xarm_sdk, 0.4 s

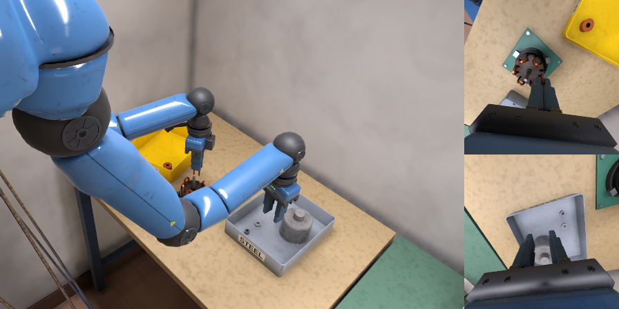R 566 -260 1016, 1 0 -100, 10 100 0, 31. L 542 20 1008, 0 0 -100, 86 51 0, 5. Base. Camera -97 -648 1810, 59 50 -63, 70 -71 10
right.set_servo_cartesian([566.2, -259.9, 1015.9, 179.8, 0.3, 174.4])
right.set_gripper_position(276)
left.set_servo_cartesian([541.9, 20.2, 1008.0, 179.9, 0.2, 120.4])
left.set_gripper_position(48)
base.move(0.0, 0.0, 0.0)

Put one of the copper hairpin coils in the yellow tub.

right.set_servo_cartesian([566.8, -259.9, 1015.7, 179.8, 0.3, 174.5])
left.set_servo_cartesian([547.7, 87.4, 1015.7, 180.0, 0.1, 120.4])
left.set_gripper_position(0)
base.move(0.2, 0.0, 0.0)
